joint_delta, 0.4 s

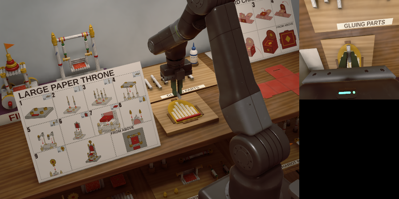R joints -2 36 89 0 55 12, 541 -53 859, 0 0 -100, -17 -98 0, 11. Torso joints 370. Base. Camera -441 573 1628, 73 -38 -56, -50 -86 -8

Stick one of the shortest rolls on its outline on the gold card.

R432457606505441565498 B500500500
